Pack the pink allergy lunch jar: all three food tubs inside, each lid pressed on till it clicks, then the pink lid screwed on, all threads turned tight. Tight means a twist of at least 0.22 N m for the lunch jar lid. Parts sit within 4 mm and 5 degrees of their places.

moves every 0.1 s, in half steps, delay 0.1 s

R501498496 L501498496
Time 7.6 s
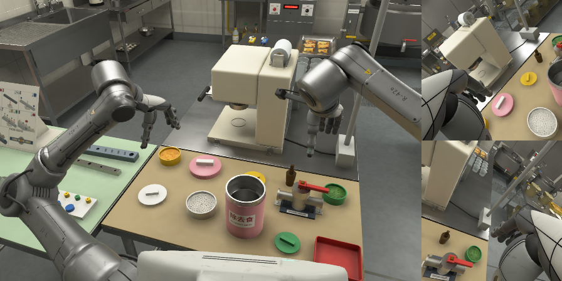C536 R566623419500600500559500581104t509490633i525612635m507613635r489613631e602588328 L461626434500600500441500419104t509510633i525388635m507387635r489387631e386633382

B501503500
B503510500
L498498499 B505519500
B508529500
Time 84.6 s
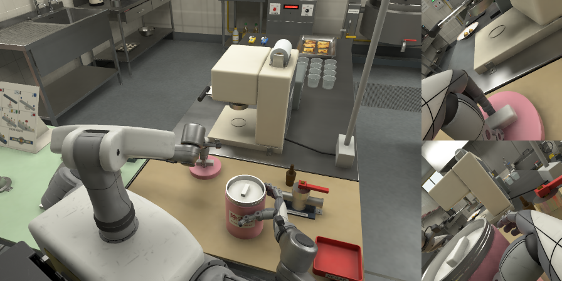C536 R526686423422526557559500580104t506463617i525632622m506632622r489633618e588683296 L487703496500600500489500401009t515468634i516432636m507453580r489457571e395664471

Rt500499499i500496504m500495504r500494504 Lt501482494i503519493m500500497r500500498
Ri500495504m500495504r500494504 Lt503470488i506531487r500500497
Ri500494504m500495504 Lt504465485i507535483m500500496r500500497
Ri500493504m500495503r500495503 Lt504465485m500500497r500500497
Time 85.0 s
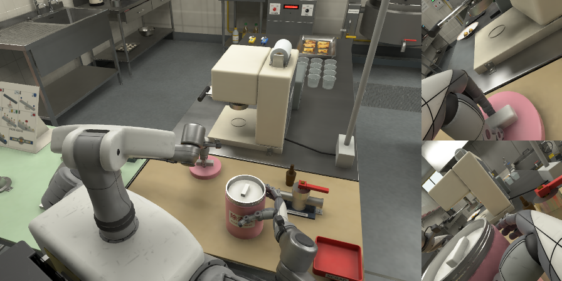C536 R526686423422526557559500580104t506462616i525626626m506626627r489626624e588683296 L487703496500600500489500401007t516467634i517434635m507453578r489457569e395664471

Ri500494504m500495504r500495503 Lt504465484m500500497r500500497
Ri500495503m500495503r500496503 Lt504465484m500500497r500500497
Ri500495503m500495503r500496503 Lt504465485m500500497r500499497
Ri500494503m500494503r500496503 Lt504466485i507535483m500500497r500499497
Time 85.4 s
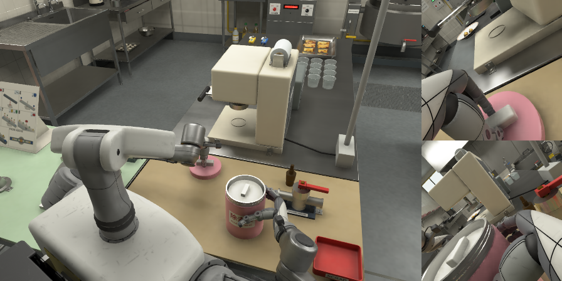C536 R526686423422526557559500580104t506462616i525619631m506620632r489620627e588683296 L487703496500600500489500401006t516466634i517435635m507453575r489457566e395664471

Ri500495503m500495503r500495503 Lt504466485m500500497r500499497
Ri500495502m500495502r500494502 Lt504465485m500500497r500499497
Ri500496502m500494501r500494501 Lt504465484m500500497
Ri500496501m500495500r500495500 Lt504465484m500500497r500499499
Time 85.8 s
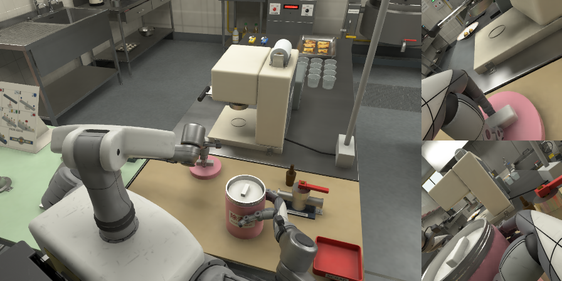C536 R526686423422526557559500580104t506462616i525613635m506613635r489614631e588683296 L487703496500600500489500401006t516466634i517435635m507452571r489455562e395664471

Ri500498501m500495500r500495500 Lt504465484m500499498r500498499
Rt500499499i500501500m500495500r500495500 Lt504465484
Rm500495500r500495500 Lt504465484m500499499
Rm500495500r500495500 Lt504466484
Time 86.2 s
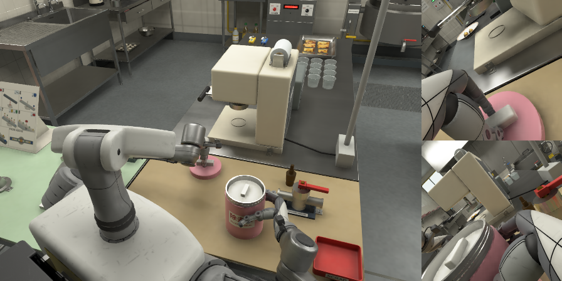C536 R526686423422526558559500580104t506461615i525610636m506607635r489607631e588683296 L487703496500600500489500401007t516466634i517435636m507451568r489453560e395664471

Rt499508505i500494502m500497500r500499500 Lt504466484
Rt498518511i499485503m500492500r500497501 Lt504466485
Rt497527515i499478504m500488500r500496501 Lt504465485
Rt496523510m500487500r500493501 Lt504465485
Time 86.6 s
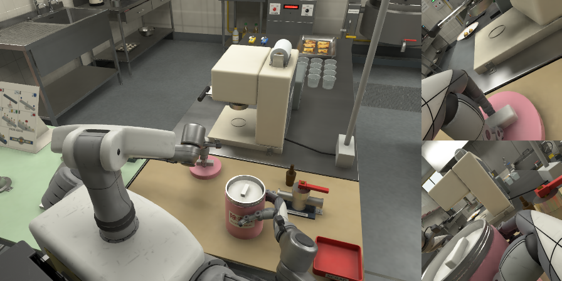C536 R526686423422526558560500580104t506466620i525608636m506606635r489604631e588683296 L487703496500600500489500401007t516466634i517435635m507451568r489453560e395664471

Rt496526508i499475499m500480498 L498486499t504465485
Rt496525508 L498472499t504465485
Rt495524507m500479498 L500448498t504465485
Rt495523506 L500426498t504465485
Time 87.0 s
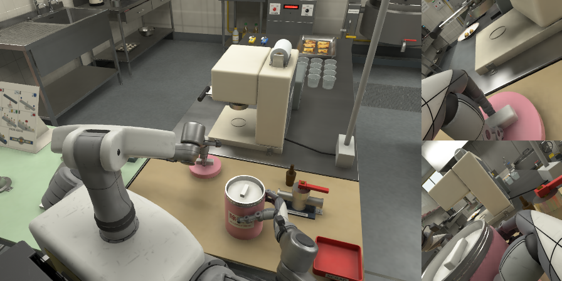C536 R526686423422526557559500581104t507474626i525604636m506603635r489602632e588682296 L487701496500600500489500401007t516466634i517435636m507451568r489453560e395663472

Rt494522506 L500398498t504465485
R498498500t494520505i499475501 L500382498t504465485e508412525
Rt493519505m500479499 L500372498500500500500t504465485e498364527
Rt493518504 L499368496t504465485e501348520
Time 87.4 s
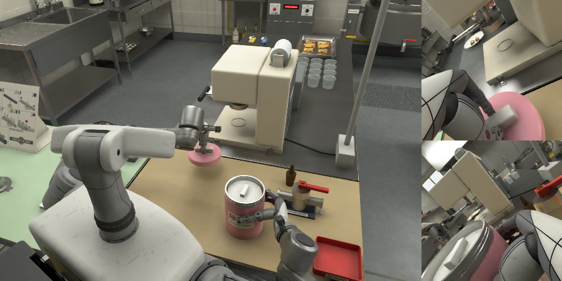C536 R526686423422526557559500581104t507474627i525604636m507603635r489602632e589682296 L487683496500600500489500401007t516466634i517435635m507451568r489453560e397652475

Rt492518504 L505378485t504465485e504360509
Rt492518504 L513394466t504465485e519376502
Rt492518505r500495500 L525422441t504465485e534394498
Rt492518505i499475501 L538450415t504465485e546400495
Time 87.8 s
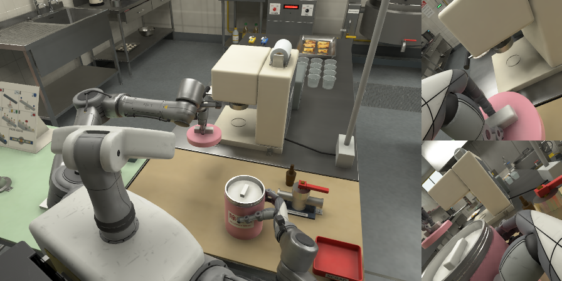C536 R526686423422526557559500581104t507474626i525604636m507603635r489602632e589682296 L489659493500600501489501401007t516466634i517435635m507451568r489453560e397624478

Rt492519505r500495500 L545476395t504465485e566410493
Rt492519505r500494500 L551488385t504465485e583412487
Rt492519505 L555496383t504465485e592414481
Rt492519505 L554496381t504465485e600412471
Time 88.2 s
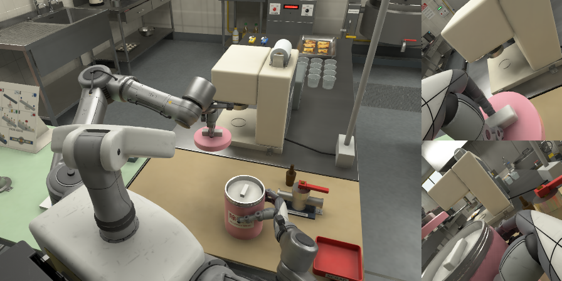C536 R526686423422526557559500580104t507473626i525603636m507602635r489601632e589682296 L498653473500600501489501401007t516466634i517435635m507451568r489453560e410605476

Rt493519505 L553496381t504465485e605422465
Rt493519505 L553496381t504465485e609428456
Rt493519505r500494501 L553498381t503465485e612446451
Rt493519505 L550496386t503465485e605442441
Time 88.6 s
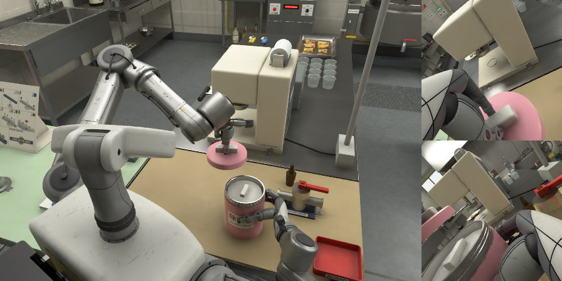C536 R526686423422526557559500580104t507474626i525603636m507602635r489601632e588682296 L509653449500600501489501401007t516466634i517435636m507451568r489453560e431588469

Rt493519505 L544500399t503465485e593452441
Rt493519505m499481499r500495500 L536504416t503465485
Rt493519505 L522510444t503465485
Rt493519505 L511512467t503465485
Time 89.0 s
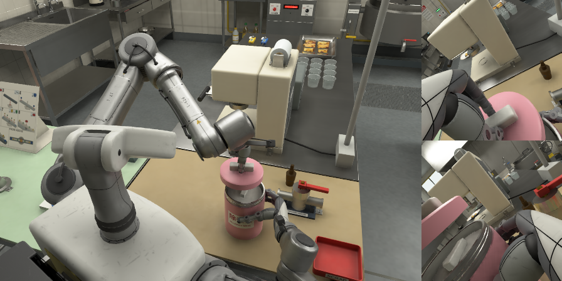C536 R526686423422526557559500580104t507474626i525603636m507602635r489601632e589682296 L519654428500600501489501401007t516466634i517435636m507451568r489453560e451578457

Rt493519505 L503508485t503465485
Rt493519505 Lt503465485
Rt493519505 Lt503465485
Rt493519505 Lt503465485
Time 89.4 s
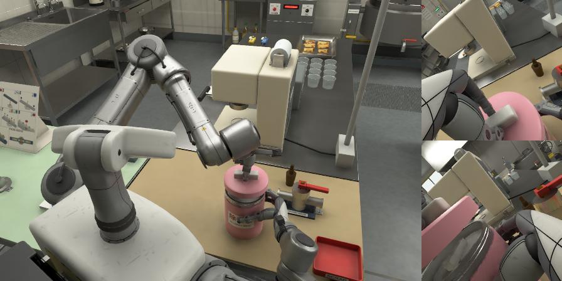C536 R526686423422526557559500580104t507474626i525603636m506602636r489601632e589682296 L521656424500600500489500401007t516466634i517435636m507451568r489453560e456579455

Rt493519505 Lt503465485
Rt493519505 Lt503465485
Rt493519505 Lt503465485
R496498499t493519505 Lt503465485
Rt493519505 Lt503465485
Rt493519505 Lt503465485
Rt493519505 Lt503465485
Rt493519505 Lt503465485
Rt493519505 L494502499502500500500t503465485
Rt493519505 L491510496504500499500t503465485
Rt493519505 L490518494t503465485
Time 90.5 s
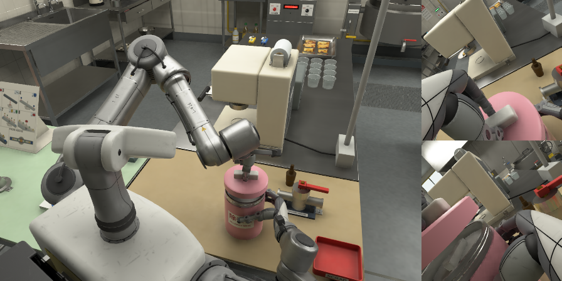C536 R526686423422526557559500580104t507474626i525603636m506602636r489601632e589682296 L521656424500600501489501401007t516466634i517435636m507451568r489453560e456579455

Rt493519505 L493522496502500500500t503465485
Rt493519505m500481499 L496520499t503465485
Rt493519505 L498518499t503465485
Rt493519505 L498514499t503465485
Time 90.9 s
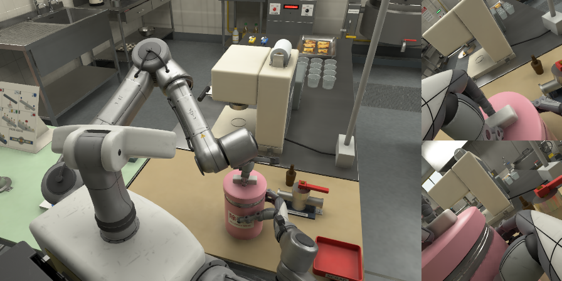C536 R526686423422526557559500580104t507474626i525603636m507602636r489601632e589682296 L520661423500600502489502401007t516466634i517435636m507451568r489453560e458581456

Rt493519505 L498510499t503465485
Rt493519505 L496506499t503465485
Rt493519505 L496504499t503465485
Rt493519505 L496502499500504500500t503465485
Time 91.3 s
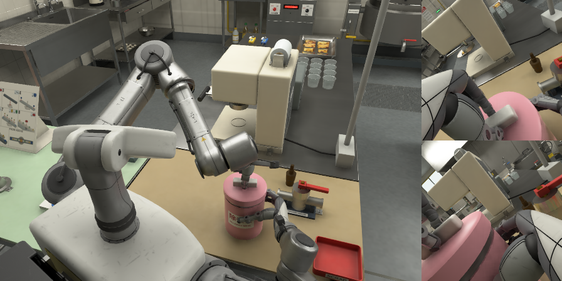C536 R526686423422526557559500580104t507474626i525603636m507602636r489601632e589682296 L520663423500600502489502401007t516466634i517435635m507451568r489453560e459583456

Rt493519505 L496500499500514500500t503465485
Rt493519505 L496500501500532500500t503465485
Rt493519505 L496500501500554500500t503465484
Rt493519505 L496500501500574500500t503465485e434524544
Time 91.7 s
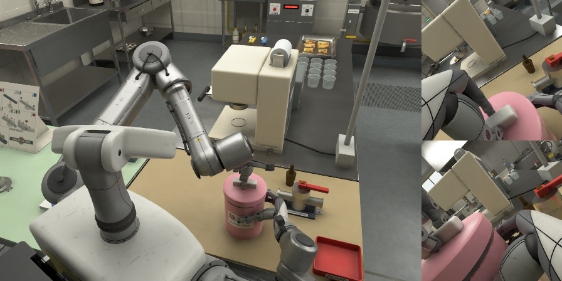C536 R526686423422526557560500580104t507474626i525603636m507602636r489601632e588682296 L520664423500600502474502403007t516466634i517435635m507451568r489453560e457584458

Rt493519505 L496500501500592498500t503465485
Rt493519505 L496500501500606498500t503465485e390542558
Rt493519505 L496500501498612499500t503465485
Rt493519505 L496500499498612500500t503465485
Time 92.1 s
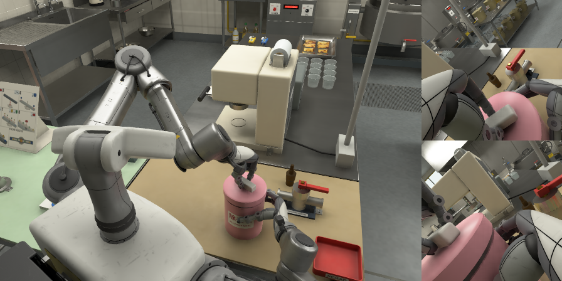C536 R526686423422526557560500580104t507474626i525603636m507602636r489601632e589682296 L520664423501600502420502439007t516466634i517435636m507451568r489453560e441590467

Rt493519505 L496500499500612498500t503465485e401524525
Rt493519505 L496500499498608499500t503466484
Rt493519505 L496500499498594499500t503466484
Rt493519505 L498500500498584499500t503466485i507535482e486456483
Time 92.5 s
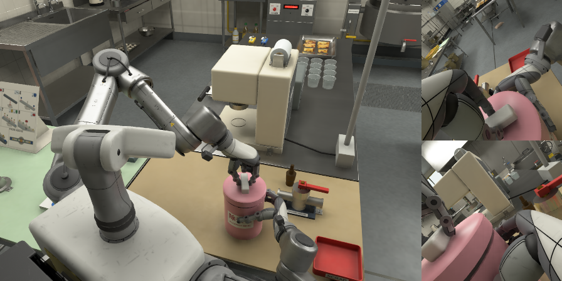C536 R526686423422526557559500580104t507474626i525603636m507602636r489601632e588682296 L520664423501600501401501511007t516466634i517434636m507451568r489453560e422593472

Rt493520505 L498500500498576499500t503466485
Rt493520505 L500500500498572499500t503466485e515510503
Rt493519505 L500500500500572500500t503466485e521580530
Rt493519505 L498500500500580500500t503466485e533614537
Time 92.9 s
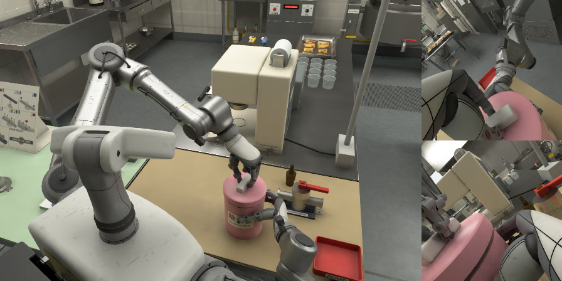C536 R526686423422526558560500580104t507474626i525603636m507603636r489601632e588682296 L520664423502600500420502560007t516466634i517435636m507451567r489453560e421588470

Rt493519505 L496500501499594502500t503466485
Rt493519505 L498500499499606502500t503466485
Rt493519505 L497500497499612502500t503467485e601566493
Rt493519505 L497500497499606502500t503466485
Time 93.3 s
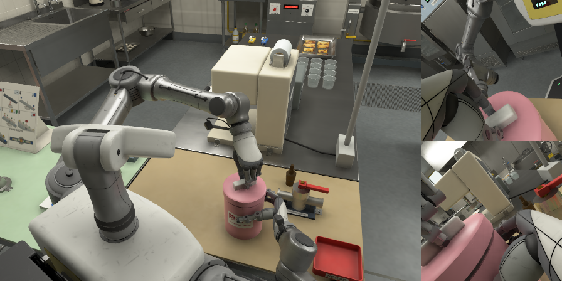C536 R526686423422526558560500580104t507474626i525603636m507602636r489601632e588682296 L520664423502600499474502596007t516466634i517434636m507451567r489453560e431608475

Rt493519505 L497500497500592502500t503466485e593528476
Rt493519505 L497500497500574502500t503466485
R498498499t493519505 L498498499500552502500t503466485
Rt493519505 L498498499500530502500t503466485
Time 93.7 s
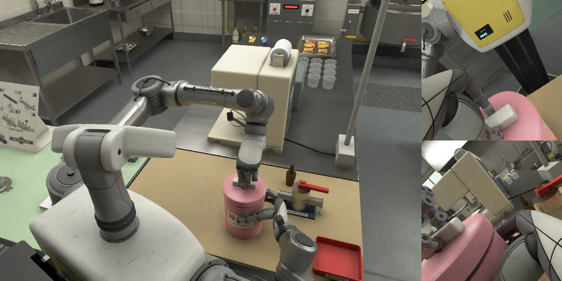C536 R526686423422526558560500580104t507474626i525603636m507602636r489601632e588682296 L520664423500600497532502595007t516466634i517434636m507451567r489453560e448615472

Rt493519505 L496498499502514501500t503466485
Rt493519505 Lt503466485
Rt493519505 Lt503466485
Rt493519505 Lt503466485
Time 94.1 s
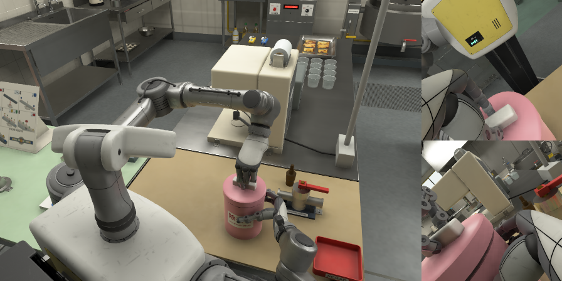C536 R526686423422526558560500580104t507474626i525603636m507602636r489601632e588683296 L520664423499600498541502591007t516466634i517434636m507451567r489453560e452615470

Rt493519505 Lt501480493i504521492
Rt493519505 Lt500498500i500502500
Rt493519505 Lt500501500i499500500
Rt493519505 Li499499500
Rt493519505 L498498499t500500499
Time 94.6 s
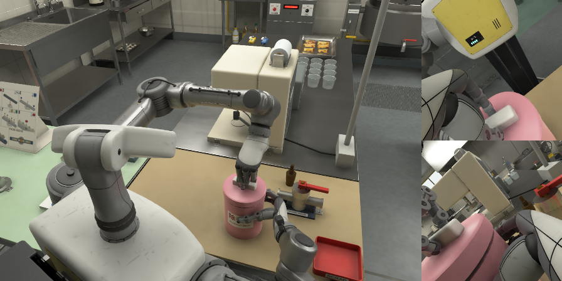C536 R526686423422526558560500580104t507474626i525603636m507602636r489601632e588683296 L520664423499600498541502591010t516468634i517433636m507451567r489453560e452615470

Rt493519505 L498496499i500499499
Rt493519505 Lt500503499i500496499
Rt493519505 L496494501t499507500i500491499m500501505r500502505
Rt493519505 L496490501t498510500i499490500m500501504r500503507
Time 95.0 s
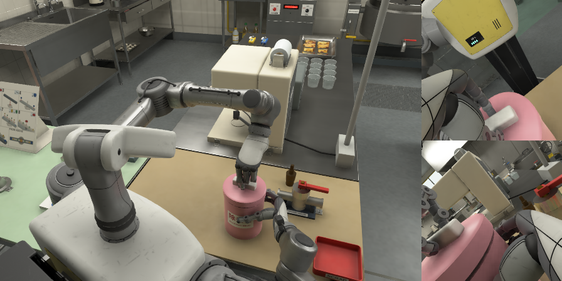C536 R526686423422526558560500580104t507474626i525603636m507602636r489601632e588682296 L520664423499600498541502591013t515470633i517430635m507451568r489453560e452615470

Rt493519505 L498478500501500498500t499506501m500501509r500503507e500486498
Rt493519505 L498470500501492498500m500501508r500501506e494478499
Rt493519505 L498466500504476499500m500500506e480472503
Rt493519505 L496472501502450500500t500499500i500501500r500500503e460474511
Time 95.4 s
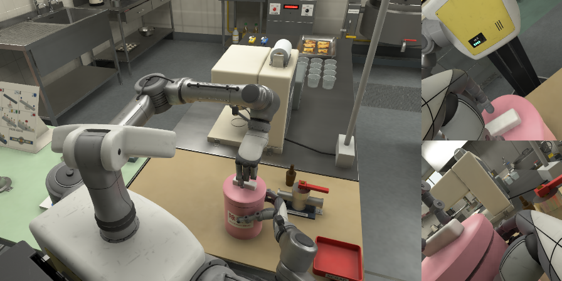C536 R526686423422526558560500580104t507474626i525603636m507602636r489601632e588682296 L520659423500600499537501593024t514478634i516421635m507453578r489456569e452612470

Rt493519505 L496484501502422500500m500500502e429476521
Rt493519505 L496494501500400498500e408468521
Rt493519505 L496498499500388498500
Rt493519505 L496498499500384498500
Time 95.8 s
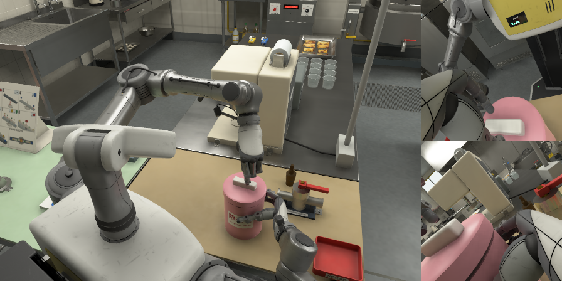C536 R526686423422526557560500580104t507474626i525603636m507602636r489601632e588682296 L520657424499600501481499598023t514477634i516422635m507453580r489456571e439606473

Rt493519505 L496500499499384496500e411424490
Rt493519505 L498498499499390496500e434398470
Rt493519505 L495496497499404496500
Rt493519505 L495498495499414496500
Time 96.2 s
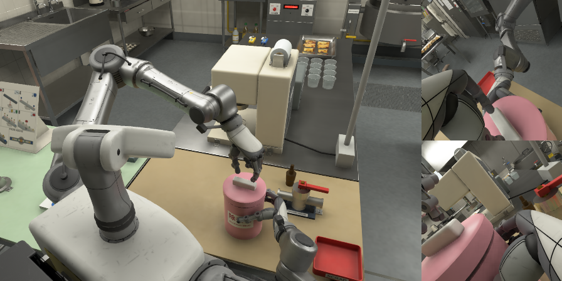C536 R526686423422526557560500580104t507474626i525603636m507602636r489601632e588682296 L520657424498600501417498556023t514477634i516422635m507453580r489456571e422590471

Rt493519505 L495500495499412496500e493514506
Rt493519505 L497500497501400496500e517542519
Rt493519505 L500498498501390496500
Rt493519505 L501498496501386498500
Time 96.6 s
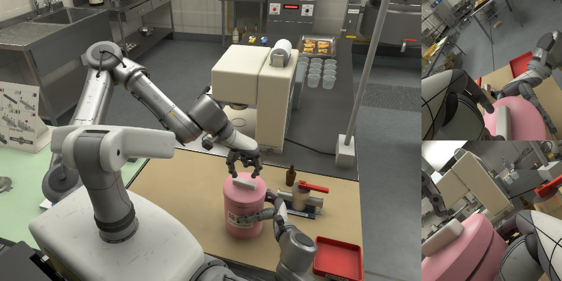C536 R526686423422526557559500580104t507474626i525603636m507602636r489601632e589682296 L520657424499600500400499493023t514477634i516422635m507453580r489456571e420587470

Rt493519505 L501498496501384498500
Rt493519505 L500498498502386500500e608454450
Rt493519505 L498498499504402499500
Rt493519505 L497498497504426501500
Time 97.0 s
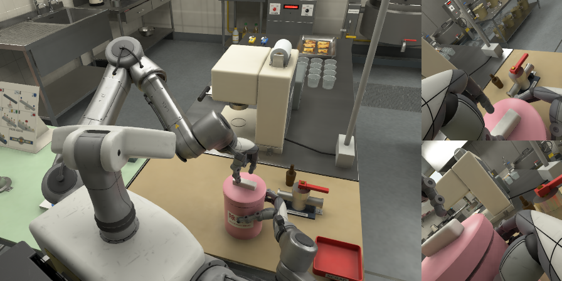C536 R526686423422526557559500580104t507474626i525603636m507602636r489601632e589682296 L520657423501600498435499424023t514477634i516422635m507453580r489456571e437582465

Rt493519505 L498498499502454501500
Rt493519505 L496498499502480501500
Rt493519505 L496498501502494501500
Rt493519505
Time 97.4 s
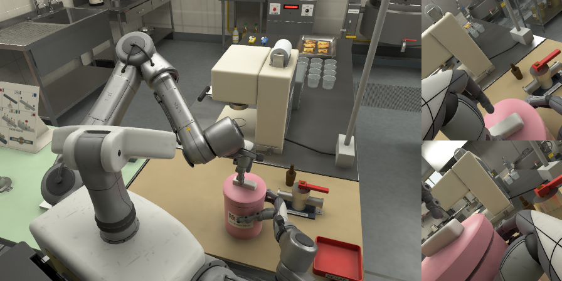C536 R526686423422526557559500580104t507474626i525603636m507602636r489601632e589683297 L520657423501600500459500409023t514477634i516422635m507453580r489456571e447578458

Rt493519505
Rt493519505 L498504499t500497500i500503500
Rt493519505 L498514499t500496500i500505500
Rt493519505 L498524499t500496500
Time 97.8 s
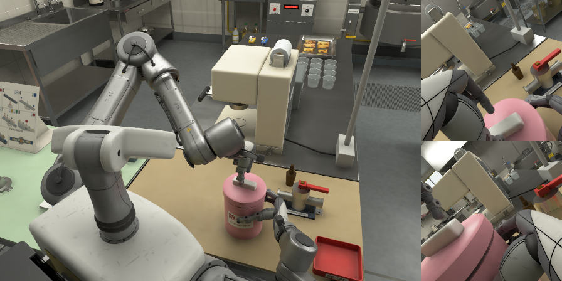C536 R526686423422526557560500580104t507474626i525603636m507602636r489601632e589682296 L520657423500600500459500409021t514476634i516423635m507453580r489456571e448578458

Rt493519505 L498530499t500496500i500505500
Rt493519505 L496528499t500496500i500505500
Rt493519505 L496520499i500505500
Rt493519505 L496510499500502500500t501496500i501505500
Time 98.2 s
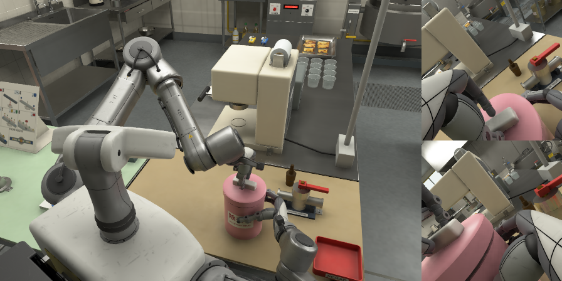C536 R526686423422526557559500580104t507474626i525603636m507602636r489601632e589682296 L520663423500600500459500409013t515471634i516429635m507453580r489456571e451581459

Rt493519505 L498504499500504500500t501496500i501505500
Rt493519505 L498500499500508500500t501496500i501505500e495498503
Rt493519505 L498498499500514500500t500496499i500505499
Rt493519505 L498498499500530500500t502483494i503518493m500500498r500500498
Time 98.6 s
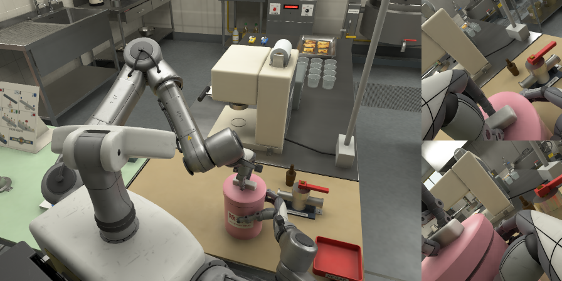C536 R526686423422526557559500580104t507474626i525603636m507602636r489601632e589682296 L520664423500600500455500410009t515468634i517433636m507453580r489456571e451582460

Rt493519505 L496500501500552500500t503470488i505530486m500500496r500500497
Rt493519505 L496500501498574500500t504466485i507534483r500500497
Rt493519505 L496500499498594500500t504466485i506534483m500500497r500500497e405540549
Rt493519505 L498500499498608499500t504466485m500500497r500500497
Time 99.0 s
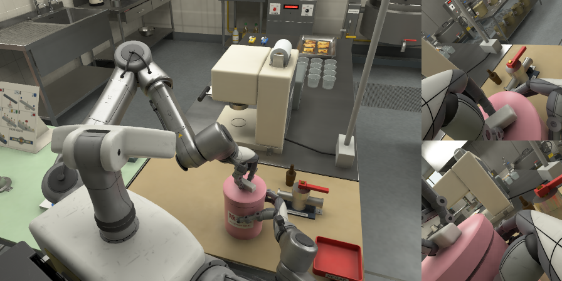C536 R526686423422526557560500580104t507474626i525603636m507602636r489601632e588682296 L520664423499600500424499435006t516466634i517435635m507453576r489456568e442586465

Rt493519505 L496500499498614499500t504466485m500500497r500500497e404528528
Rt493519505 L496500499498610499500t504466485m500500497r500499497
Rt493519505 L496500499498596499500t504466485m500500497r500499497e456480496
Rt493519505 L496500499498586500500t504467485m500500497r500499497
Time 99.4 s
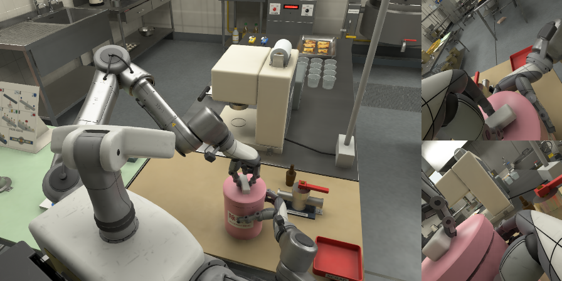C536 R526686423422526557560500580104t507474626i525603636m507602636r489601632e589682296 L520664423499600501400499507006t516466634i517435635m507453573r489456564e424590471

Rt493519505 L498500500498580500500t504467485m500500497r500499497
Rt493519505 L500500502498576500500t504467486m500500497e513514505
Rt493519505 L498500500498572500500t504467485m500499497r500499499e516582533
Rt493519505 L498500500498580500500t504466485r500499499e530612540
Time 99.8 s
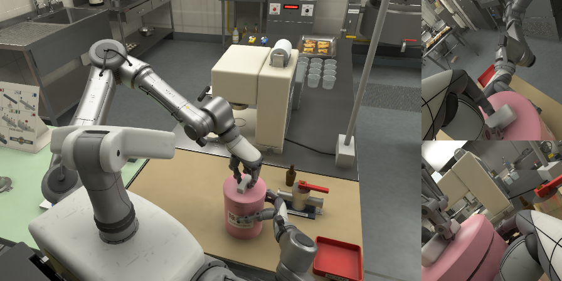C536 R526686423422526558560500580104t507474626i525603636m507602636r489601632e588682296 L520664423500600501419499558006t516466634i517435635m507453569r489454561e423585469

Rt493519505 L498500500498598500500t504466485
Rt493519505 L498500499499610502500t503467486
Rt493519505 L497500497499614502500t503467486e597566494
Rt493519505 L497500497499608502500t503467486
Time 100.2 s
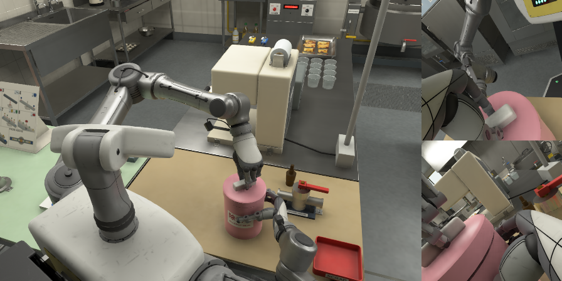C536 R526686423423526558560500580104t507474626i525603636m507602636r489601632e588682296 L520665423501600501473499596007t516466633i517434635m507452568r489454560e432605475

Rt493519505 L497500497499594502500t503467486
Rt493519505 L497500497501574504500t503467486e575518477
Rt493519505 L497500497501550504500t503467486
Rt493519505 L497500497500530502500t503467486
